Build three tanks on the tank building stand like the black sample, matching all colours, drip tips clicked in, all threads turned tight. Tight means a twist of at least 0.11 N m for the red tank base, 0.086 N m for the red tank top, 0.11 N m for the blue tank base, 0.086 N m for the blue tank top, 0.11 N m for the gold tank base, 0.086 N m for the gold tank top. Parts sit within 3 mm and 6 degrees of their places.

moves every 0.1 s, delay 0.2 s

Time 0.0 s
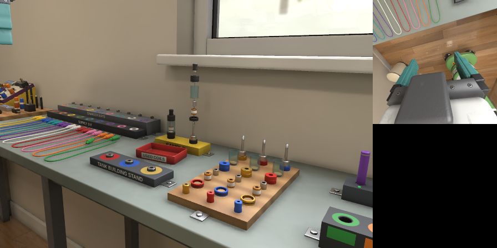C512 R403496406500600500576500435094e352447342

hold
B502498500
B506493500
B512486500
B518480500
B524474500
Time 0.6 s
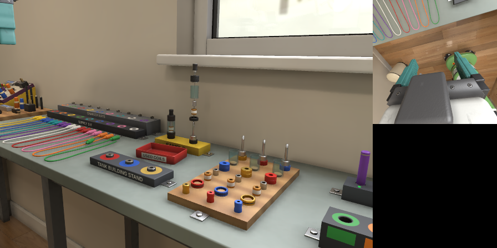C512 R407496406500600500576500435094e356447342

B528469500
B532464500
B535460500
B538458500
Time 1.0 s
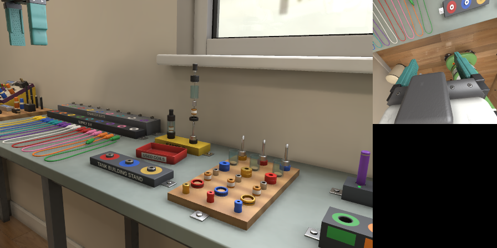C512 R425496407500600500576500435094e374447342

B539456500
R500500500 B539456501
B539457501
B537459500
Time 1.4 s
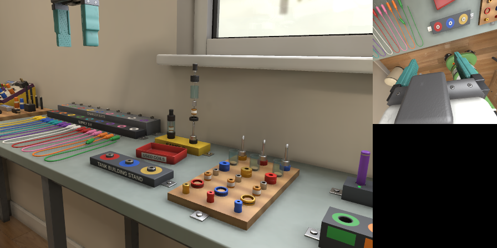C512 R450496407500600500576500435094e399447343

B534462500
B531465500
B526470500
B521476500
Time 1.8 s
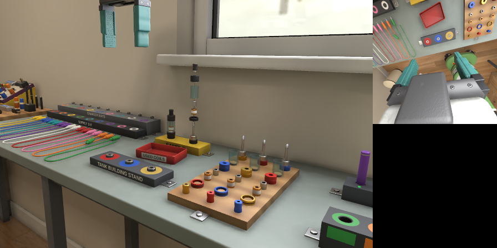C512 R473496408500600500576500436094e422447344

B516483500
B510489500
hold
hold
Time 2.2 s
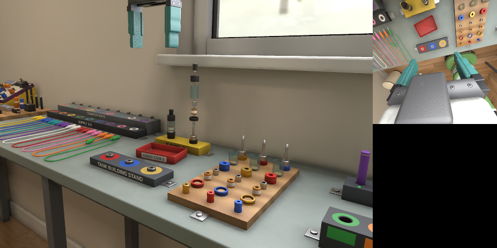C512 R484496408500600500576500436094e433447344

hold
hold
hold
hold
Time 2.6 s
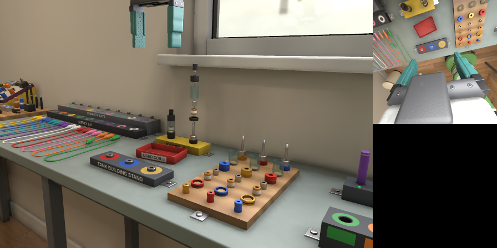C512 R484496408500600500576500436094e433447344

R503507495500500500460
R507515490500499500460
R510522482500498500460
R512525476500498500500
R512527470500498500460
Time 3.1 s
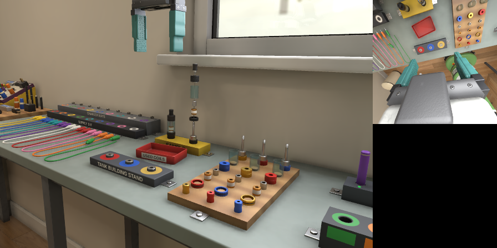C512 R486500406500600500577500436094e433451342

R511526466499497500460
R510523465500497500464e493518484
R508521466500498500500e492515484
R505516471
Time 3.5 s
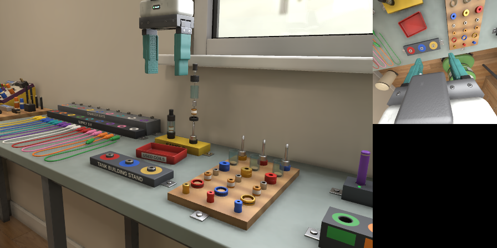C512 R491511393500600500579500439058e431460336

R504511478499499500500
R502506488
hold
hold
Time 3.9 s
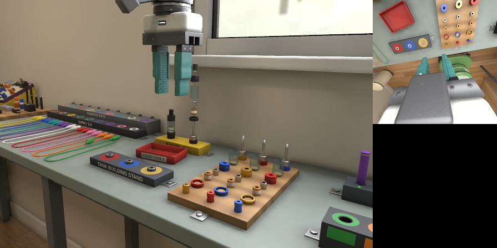C512 R494517382500600500581500441036e429464331

hold
R509501504
R520504508
R533509511
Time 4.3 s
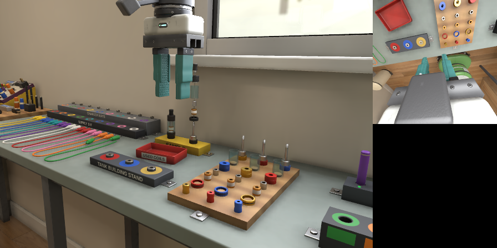C512 R495518382500600500581500441036e430465332

R541514513
R545518514
R546520515e539506523
R546521517e541503523
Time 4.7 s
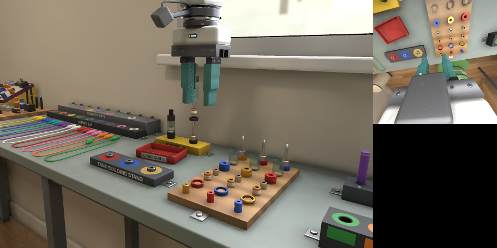C512 R511523388500600499581500441036e443468342

R545521520
R543520523
R541520524
R537519523
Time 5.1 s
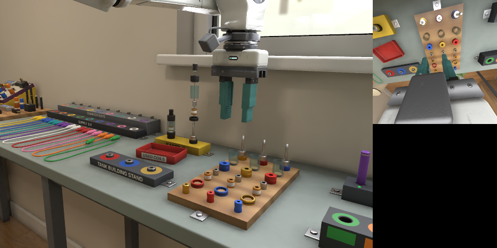C512 R530532397500600499581500441036e461469352

R531518520
R520514514
R511511508
R504506504
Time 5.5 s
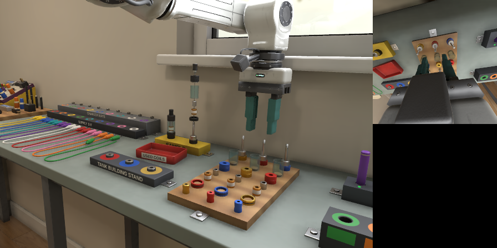C512 R542540406500600499581500441036e477470357

hold
hold
hold
hold
R500507501
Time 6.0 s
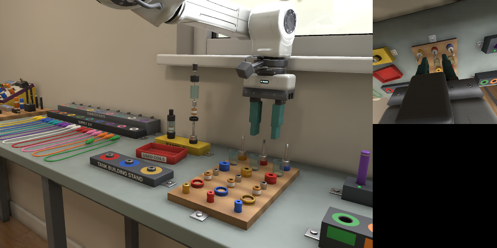C512 R543542407500600500581500441036e479470357

R500515501
R500522500e506505498
R500524499
R500523499
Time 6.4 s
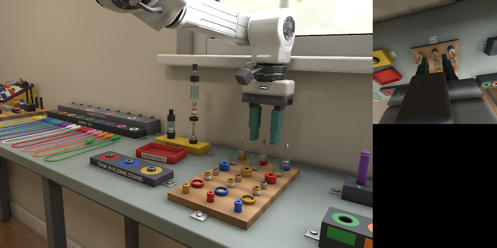C512 R543547407500600500581500441036e480472356

R500521500
R500515500
R500510500
hold
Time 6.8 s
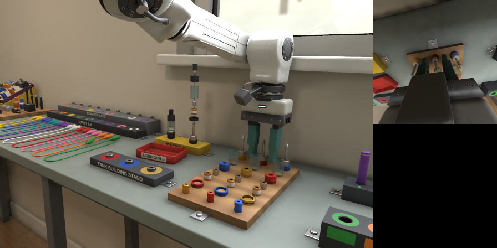C512 R543556407500600500581500441036e483475355

hold
hold
R500499500500500500477
hold
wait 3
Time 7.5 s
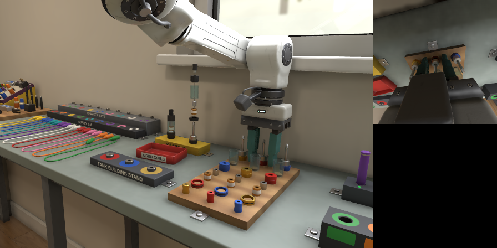C512 R543557407500600500581500441036e484475355

R500500499
hold
hold
R500500500
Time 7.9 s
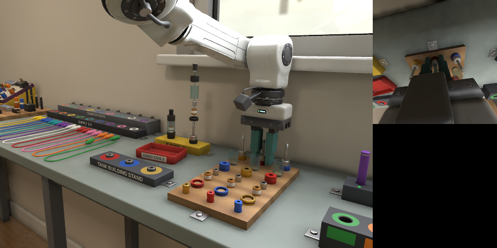C512 R543557407500600500581500441020e484475355

R500500500500500500490
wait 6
R500489500
R499478500
R496467499
R490464498500496500500
R474474495500477500500e468496497
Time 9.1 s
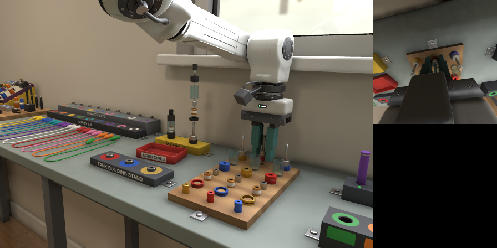C512 R543551407500600500581500441020e480473355

R457488492500457500500e459506487
R448498490500447500500e456515478
R447499490500444500500e460517474
R448500492499444500500e465517472
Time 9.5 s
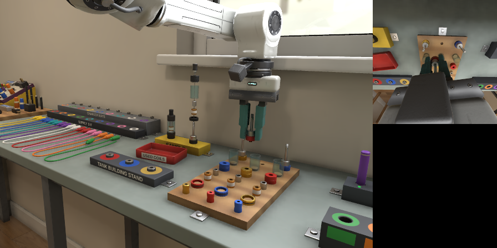C512 R530542404500600501598500478020e464475350

R448500494499444500500e469517471
R447501496500444501500e474517471
R447501498500444501500e478515471
R448501501500444500500e483513474
